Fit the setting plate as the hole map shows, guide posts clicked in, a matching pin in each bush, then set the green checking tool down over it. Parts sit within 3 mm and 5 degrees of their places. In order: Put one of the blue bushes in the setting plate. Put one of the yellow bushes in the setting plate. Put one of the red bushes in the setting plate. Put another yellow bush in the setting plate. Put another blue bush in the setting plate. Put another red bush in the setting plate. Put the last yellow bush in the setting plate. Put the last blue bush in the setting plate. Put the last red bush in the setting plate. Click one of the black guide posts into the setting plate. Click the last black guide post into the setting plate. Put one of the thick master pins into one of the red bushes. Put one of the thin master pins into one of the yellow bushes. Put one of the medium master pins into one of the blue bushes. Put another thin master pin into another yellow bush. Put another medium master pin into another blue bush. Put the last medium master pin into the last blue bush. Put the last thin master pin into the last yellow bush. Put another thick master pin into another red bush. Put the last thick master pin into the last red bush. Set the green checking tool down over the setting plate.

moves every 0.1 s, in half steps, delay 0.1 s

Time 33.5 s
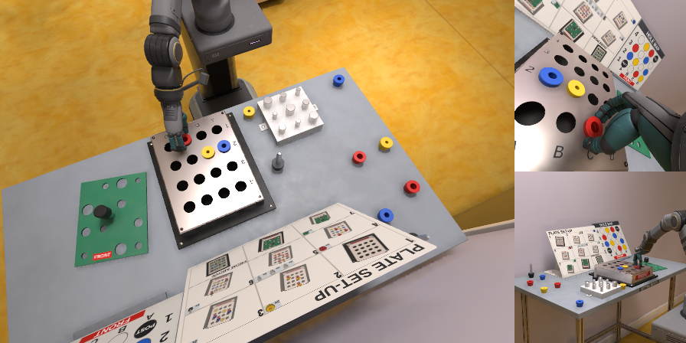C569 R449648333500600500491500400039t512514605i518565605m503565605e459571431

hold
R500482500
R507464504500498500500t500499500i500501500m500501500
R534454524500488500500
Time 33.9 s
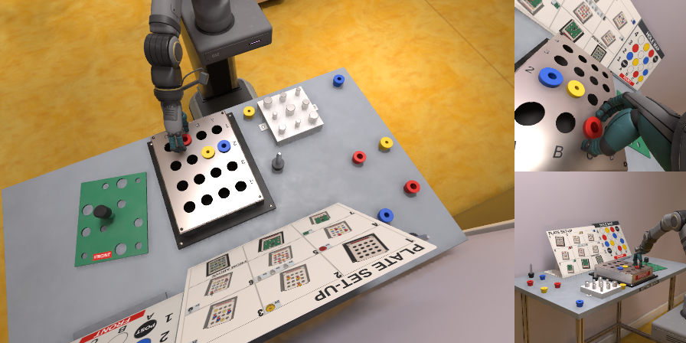C569 R449647333500600500491500400044t513511605i518567605m503568605e459571431

R566458547501478498500
R595478569501468498500
R610494581500464500500
R618508588500460500500
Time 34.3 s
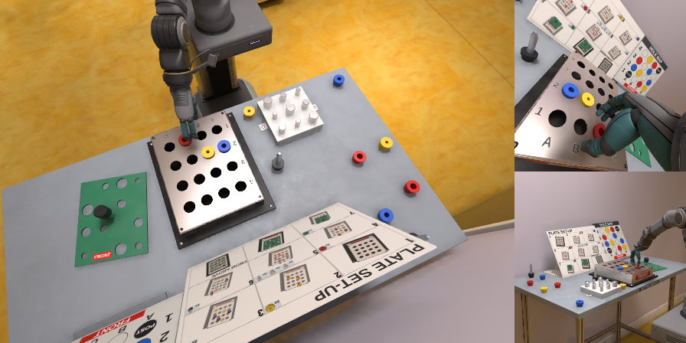C569 R461642342500600500505500400045t513510605i518568605m503568605e460566441

R622514589500458500500
R622516589502458501500
R618520588502460501500
R601526576502466501500
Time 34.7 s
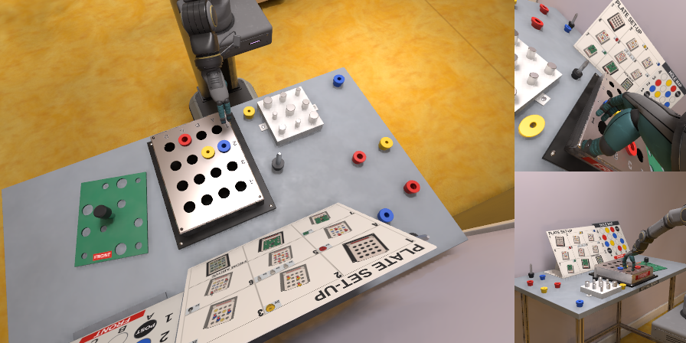C569 R478644354500600499524499403045t513510605i518568605m503568605e460563448

R579534560503474499500
R551536538501484498500
R527536520501490498500
R512526508
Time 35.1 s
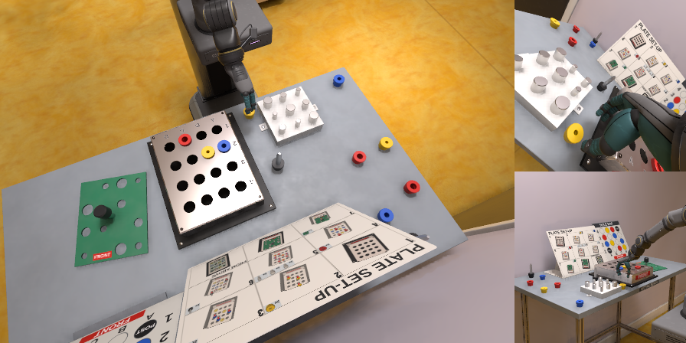C569 R491649363500600500537500407045t513510605i518568605m503569605e461562452

hold
hold
hold
hold
hold
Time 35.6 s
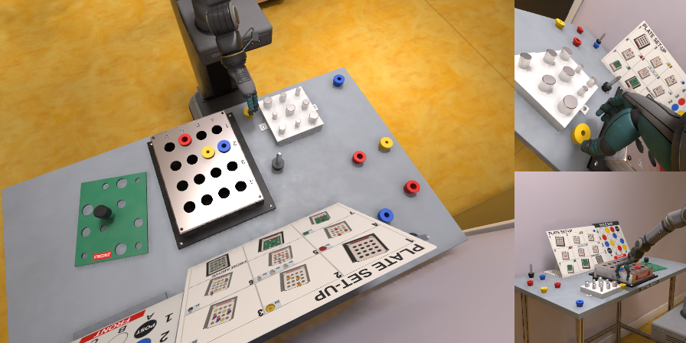C569 R492651364500600500539500408045t513510605i518568605m503568605e462562451

hold
R499514497
R499530497
R498546499
R500552500t500503500i500497500m500497500
R500546500t500509500i500492500m500492500
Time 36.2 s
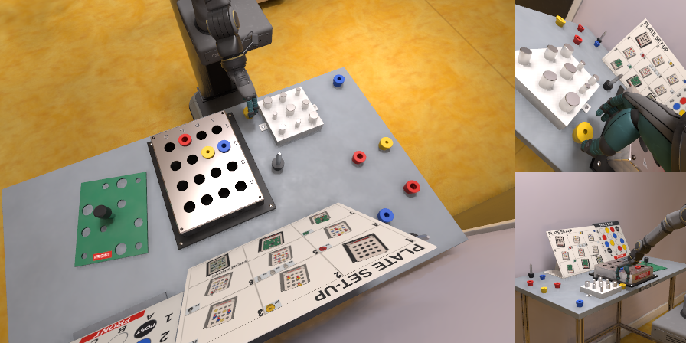C569 R492655363500600500539500408045t513510605i518568605m503569605e462563448

R500536500t500512500i500488500m500488500
R500522500t500503500i500498500m500499500
Rt500507499i500496499m500498499
Rt501510498i499494499m500499499
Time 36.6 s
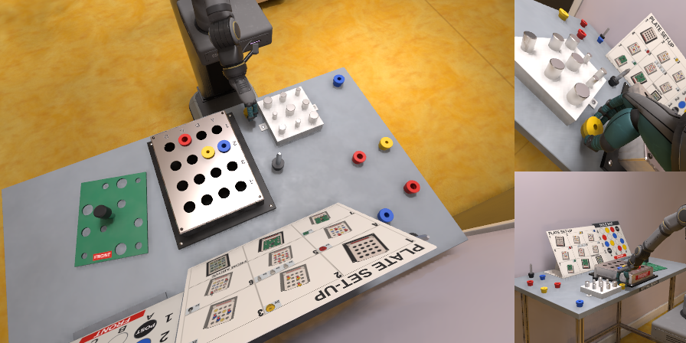C569 R492661364500600500539500408029t512518605i518560606m503560605e462564445

hold
Rt501509498i499493499m500496500
Rt501509498i500492498
R499490497
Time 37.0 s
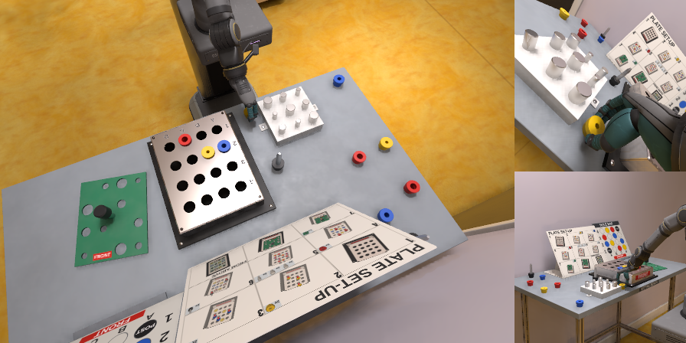C569 R492662364500600500539500408028t512520604i518560606m503560605e461564444

R499474497
R495444496500502500500
R488414492500504500500
R466404476500510500500
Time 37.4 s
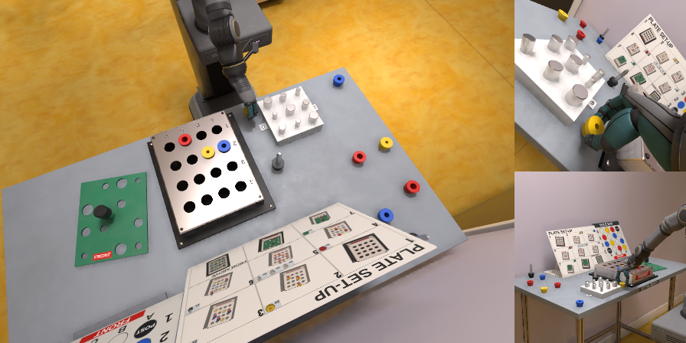C569 R492658364500600500539500408027t512519604i518559605m503559605e462564446

R436414458502518501500
R411436439502526501500
R394456427502532501500
R387472422500536500500
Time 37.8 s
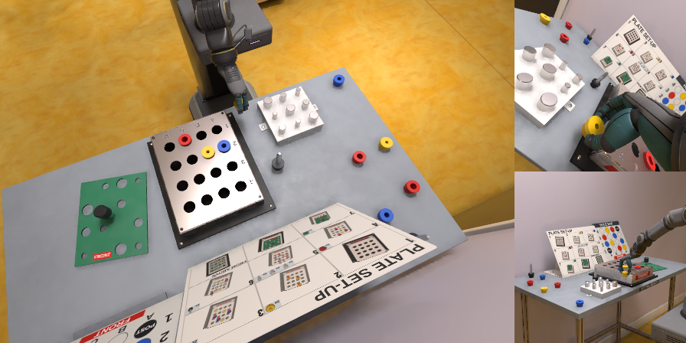C569 R484645358500600500532500405027t513519604i518559605m503559605e461562451

R383480421500536500500
R381484420499536502500
R383486421499536502500
R385486422497536501500
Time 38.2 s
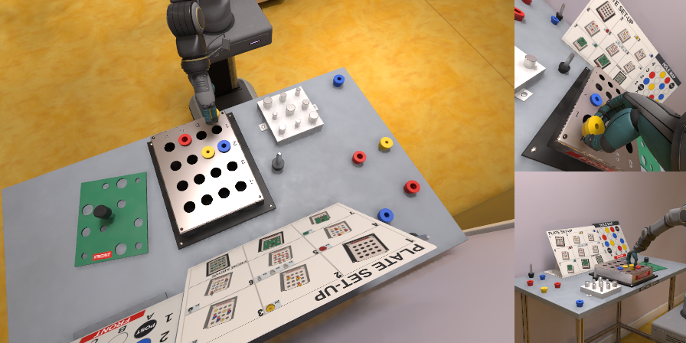C569 R464641345500600501511501401027t513519604i518559605m503559605e459565442

R389486423498534499500
R395490429497532501500
R410496441500526500500
R433506455499520502500
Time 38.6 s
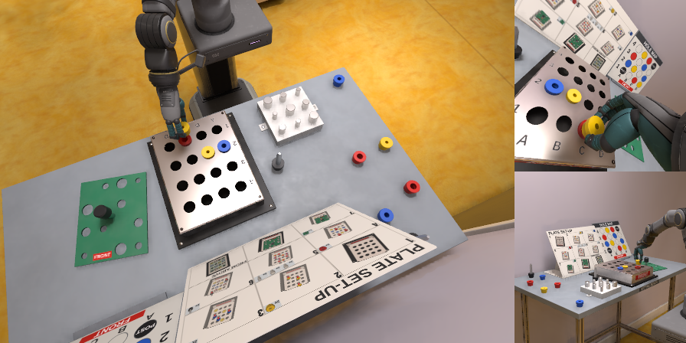C569 R448639334501600500494500400027t513519604i518559605m503559605e458569435

R455512470499514502500
R476516484
R488510492
R495506496498502499500
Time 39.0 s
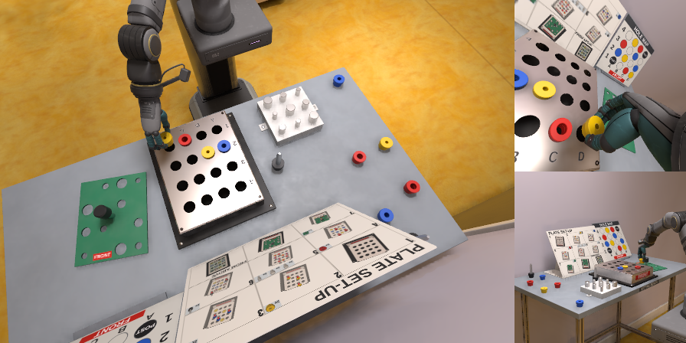C569 R440640329500600500485500401027t513519604i518559605m503559605e457572429

hold
hold
hold
hold
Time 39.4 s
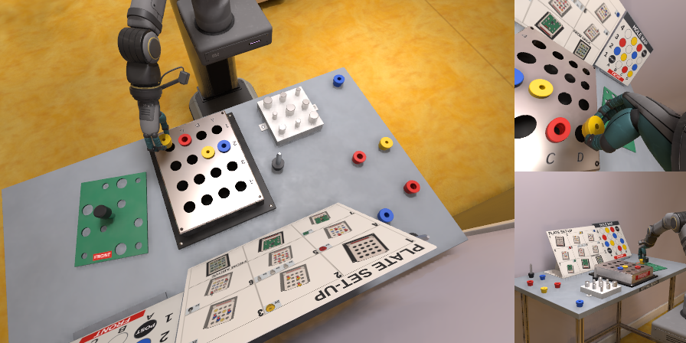C569 R439641328500600500484500401027t513519604i518559605m503559605e456573428

hold
Rm500497499
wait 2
R500510500
R500520500
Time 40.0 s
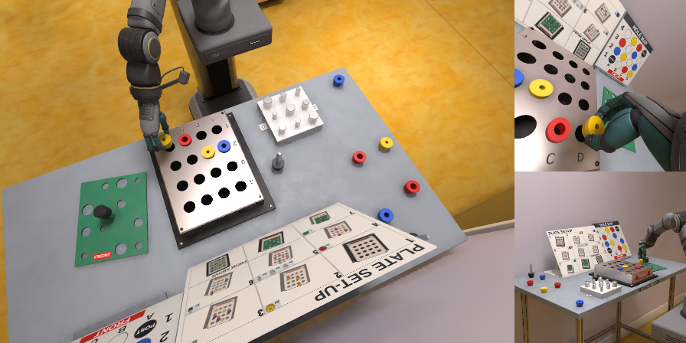C569 R439641328500600500484500401027t513519604i518559605m503559605e456573428

R500528500
R500526500
R500522500
R500518500
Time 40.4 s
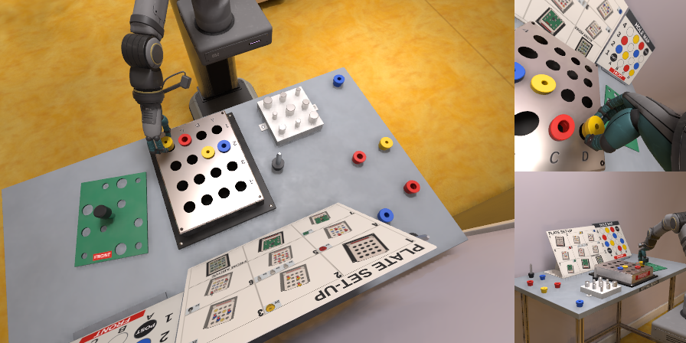C569 R439645328500600500484500401027t513519604i518559605m503559605e456573427

R500514500
hold
hold
hold
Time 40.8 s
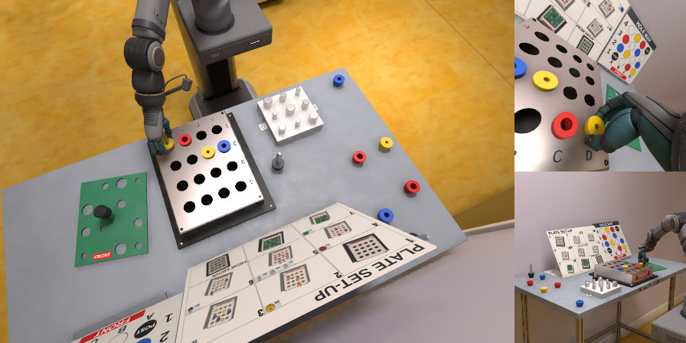C569 R439647328500600500484500401027t513519604i518559605m503559605e456574427

hold
R500504500
R500508500t500508498i500496499
R500510500t500503500i500499500m500499500
R500508500t500499500i500501500m500501500
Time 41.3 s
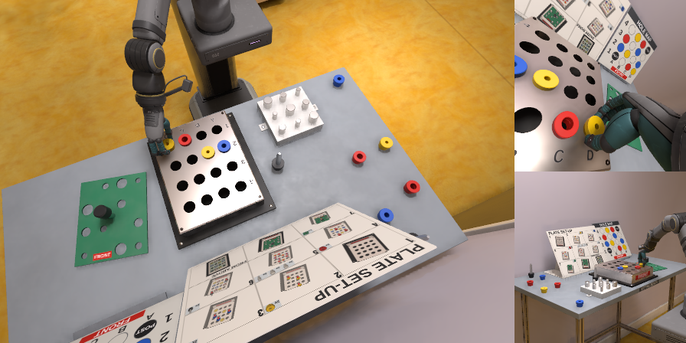C569 R439648328500600500484500401027t513519604i518559605m503559605e456574427

Rt500498500i500501500m500501500
Rt500498500i500502500m500502500
Rt500498500i500502500m500503500
Rt500494500i500505500m500506500
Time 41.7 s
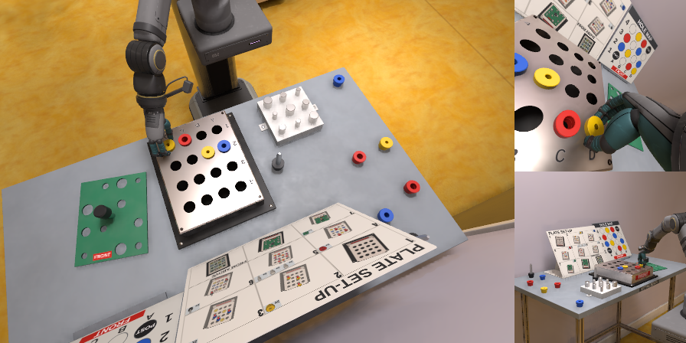C569 R439649328500600500484500401031t512517604i518561605m503560605e456574426

Rt500493500i500505500m500507500
Rt500495500
Rt500498500i499502500
R501490498
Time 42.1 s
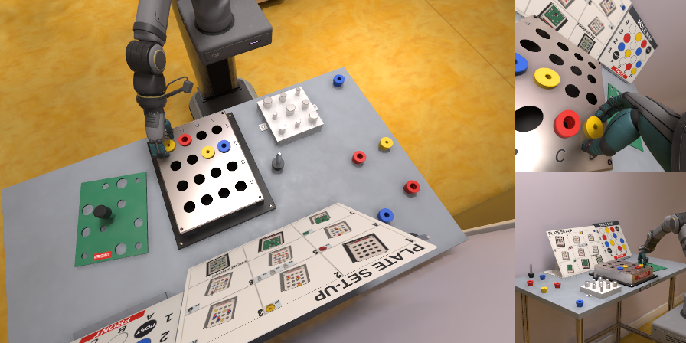C569 R439649328500600500484500401043t512511605i518566605m503567605e456574426

R503470499
R526456504500494500500t500499500i500502500m501501500
R563452513500486500500
R602462521502476501500
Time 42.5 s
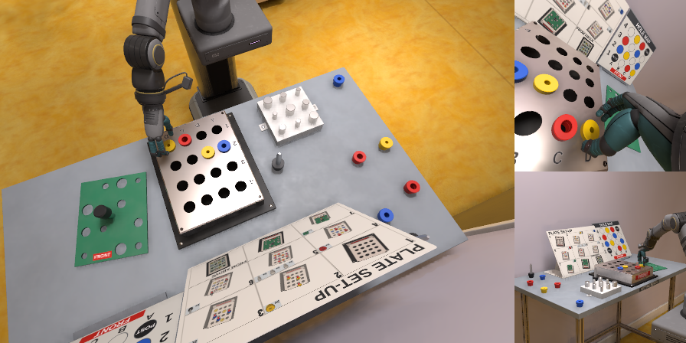C569 R442643329500600499486499401045t512510605i518568605m504568605e457572429

R629480530502470501500
R644494537500468500500
R649504541500466500500
R649506545500464500500
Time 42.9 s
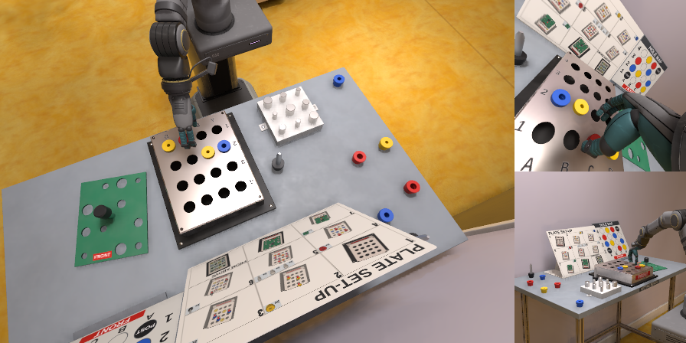C569 R460641333500600500501500400046t512510605i518569605m504569605e460570433

R648506549500464500500
R647506553501464498500
R645508559503464499500
R644508562503464499500
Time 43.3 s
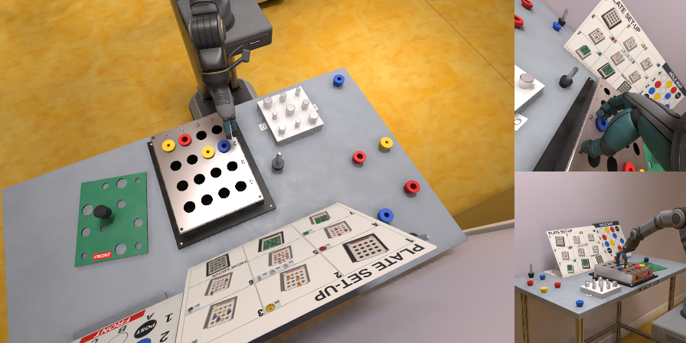C569 R484642341500600499520499402046t512510605i518569605m504569605e464567438

R642508566500464500500
R641508570500464500500
R638508573500464500500
R637508577500464500500
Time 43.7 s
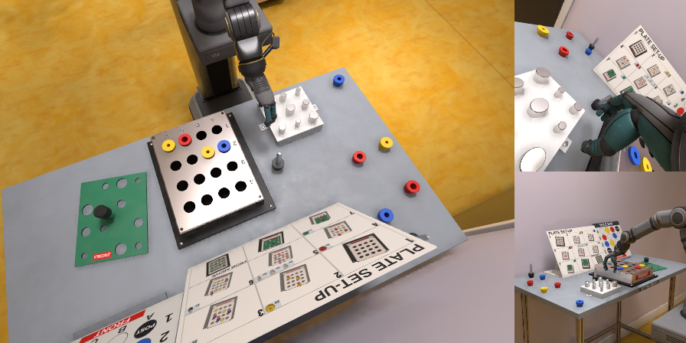C569 R506643351500600500539500408046t512510605i518569605m504569605e468566441

R634508580501464498500
R632508586501464498500
R628508589501464498500
R625508592500464500500
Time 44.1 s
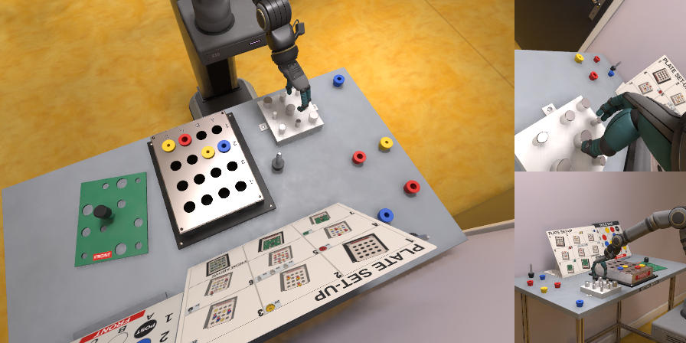C569 R527645363500600500556500417046t512510605i518569605m504569605e471566444

R624508596500464500500
R620506597500466500500
R618506600502466501500
R606510594503468499500
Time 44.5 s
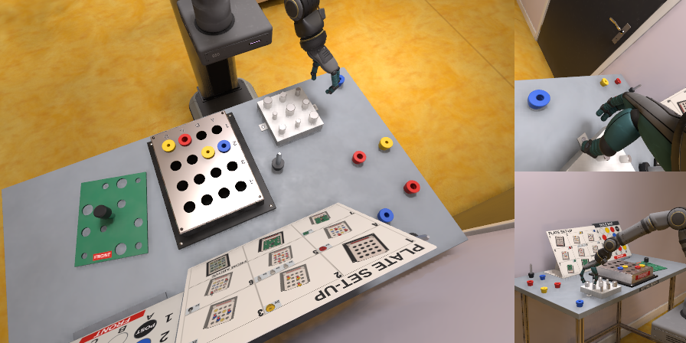C569 R547646378500600499571500429046t512510605i518569605m504569605e476566445

R590514585501472498500
R566520566501478498500
R544524544
R525522525500492500500
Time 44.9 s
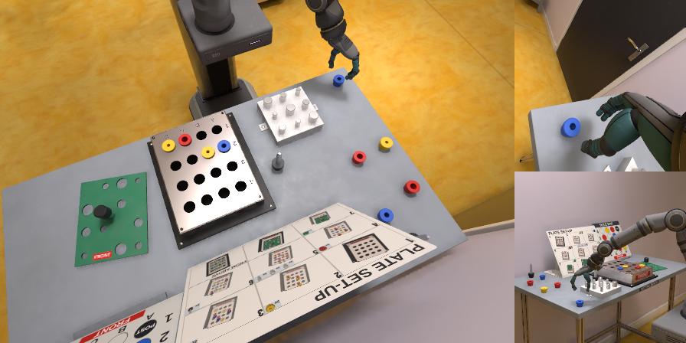C569 R561648391500600500580500440046t512510605i518569605m504569605e480568446

hold
R503508503
hold
hold
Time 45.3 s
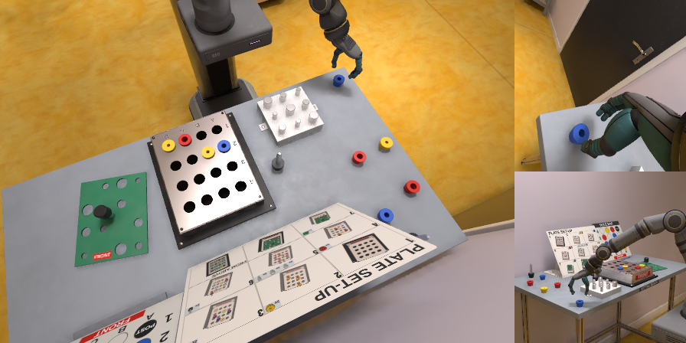C569 R563651393500600500582500442046t512510605i518569605m504569605e482569446

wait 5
R498498499
hold
hold
R498514499
R498530499
R500546500
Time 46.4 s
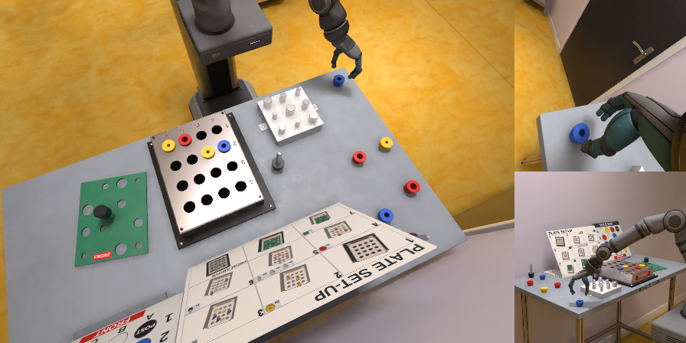C569 R563651393500600500582500442046t512510605i518569605m504569605e482569445

R500550500t501503500i500497500m500497500
R498546499t501509500i500492500m500492500
R498536499t500512500i500488500m500488500
R498522499t500501500i500499500m500499500
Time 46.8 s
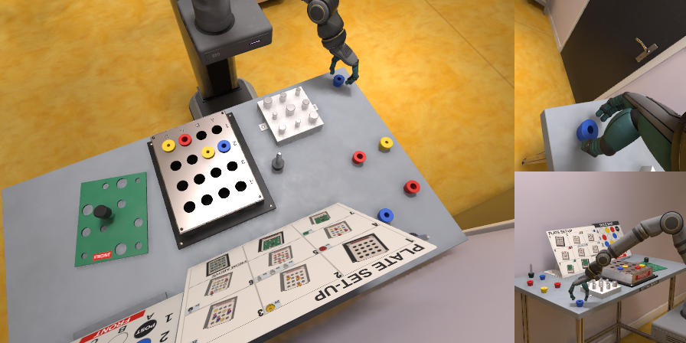C569 R563659393500600500582500442040t513513605i518566605m504566605e485571444

Rt500505499i500497499m500499499
Rt501509498i500495499m500499499
Rm500497499
Rm500497500
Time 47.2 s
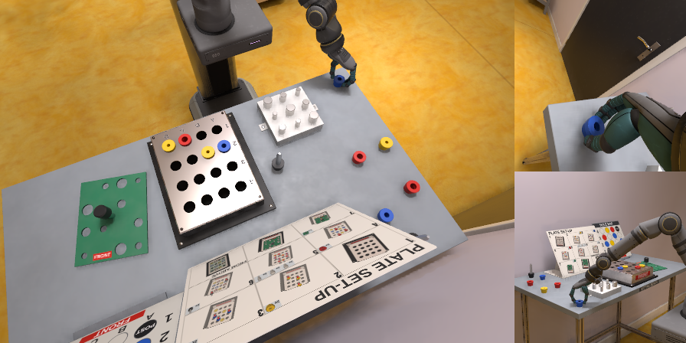C569 R563661393500600500582500442030t513519604i518561605m504561605e486571443

Ri500494499
R499488497t500508499
R497470497i499493499m500497500
R488450479500504500500t500509498m500497499
R470436450500512500500t501510498i499493499m500496499
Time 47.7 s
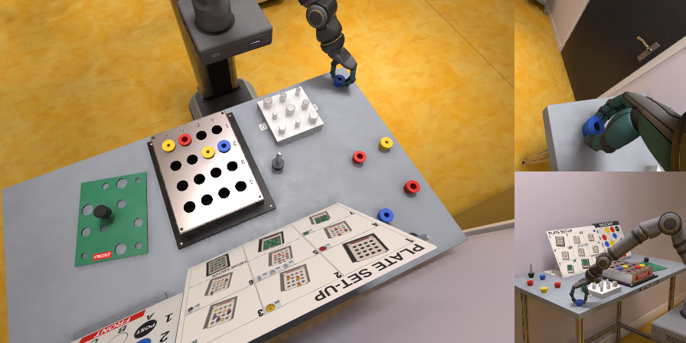C569 R563660393500600500582500442028t513519604i518560605m504560605e486571443

R449436420500520500500
R431444397500526500500
R417454388500528500500
R407462387500530500500
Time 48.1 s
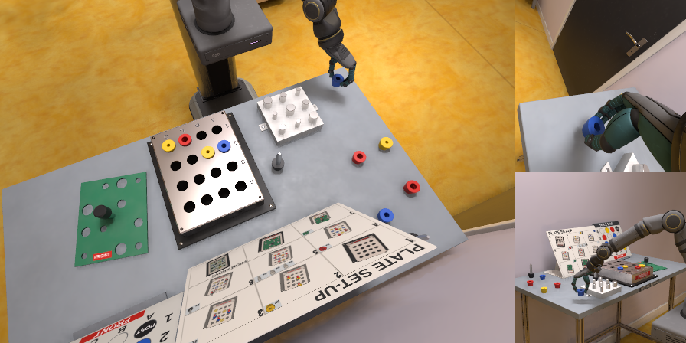C569 R557651384500600500577500436028t512519604i517560605m504560605e481569443

R399468391500532500500
R394474395500532500500
R387480401500534500500
R382484406500534500500
